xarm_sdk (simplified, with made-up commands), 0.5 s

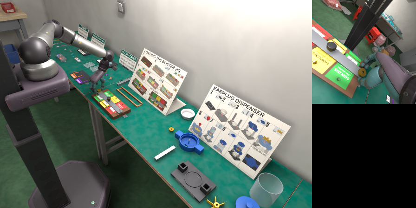R 398 171 853, 0 0 -100, -99 -10 0, 36, tips 15 21 124, 24 72 126, 6 72 126, -9 39 64, -22 39 59. Base. Camera -114 -956 1683, 54 57 -62, 76 -65 5
arm.set_servo_cartesian([397.7, 170.6, 852.6, 180.0, -0.1, -84.2])
arm.set_gripper_position(318)
arm.move_thumb(14.6, 21.2, 124.3)
arm.move_index(23.6, 72.2, 125.5)
arm.move_middle(6.1, 72.0, 125.5)
arm.move_ring(-9.5, 39.2, 63.8)
arm.move_little(-21.5, 39.0, 58.9)
base.move(0.0, 0.0, 0.0)

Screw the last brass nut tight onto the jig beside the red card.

arm.set_servo_cartesian([401.4, 158.0, 878.0, 179.9, -0.1, -81.7])
arm.set_gripper_position(335)
arm.move_thumb(14.3, 20.9, 124.3)
arm.move_index(23.6, 73.2, 125.6)
arm.move_middle(6.1, 73.0, 125.5)
arm.move_ring(-9.5, 40.1, 65.3)
arm.move_little(-20.9, 39.7, 58.4)
base.move(0.0, -0.1, 0.0)
